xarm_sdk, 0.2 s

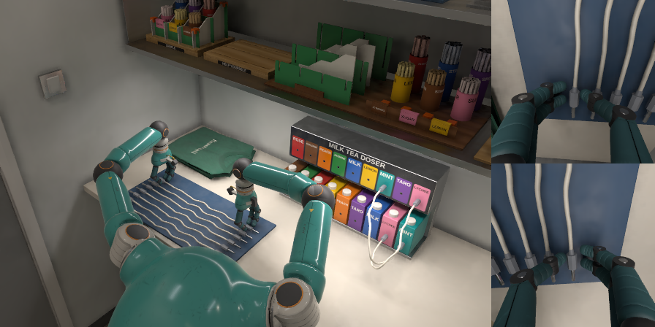R 497 85 25, 0 -6 -100, 97 -23 2, 20, tips 0 -19 145, 12 18 146, -12 18 147. L 597 514 25, 4 6 -100, -97 22 -2, 20, tips 0 19 145, 12 -18 147, -12 -18 146. Base. Camera -559 -429 1060, 75 37 -55, 44 -90 0
right.set_servo_cartesian([496.8, 85.3, 24.9, 179.1, 3.5, 76.4])
right.set_gripper_position(134)
right.move_thumb(0.0, -18.8, 145.2)
right.move_index(11.5, 17.9, 146.3)
right.move_middle(-11.5, 18.4, 146.5)
left.set_servo_cartesian([597.5, 513.7, 25.2, -178.7, 3.9, -102.9])
left.set_gripper_position(132)
left.move_thumb(0.0, 18.9, 145.3)
left.move_index(11.5, -18.0, 146.5)
left.move_middle(-11.5, -17.6, 146.3)
base.move(0.0, 0.0, 0.0)

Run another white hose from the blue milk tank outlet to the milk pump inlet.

right.set_servo_cartesian([497.9, 84.9, 17.9, 179.2, 3.9, 76.4])
right.set_gripper_position(119)
right.move_thumb(0.0, -16.1, 144.4)
right.move_index(11.5, 15.5, 146.1)
right.move_middle(-11.5, 15.8, 146.0)
left.set_servo_cartesian([599.1, 513.3, 19.4, -178.7, 3.9, -102.9])
left.set_gripper_position(114)
left.move_thumb(0.0, 15.6, 144.6)
left.move_index(11.5, -15.4, 146.1)
left.move_middle(-11.5, -15.0, 145.9)
base.move(-0.1, -0.1, 0.0)
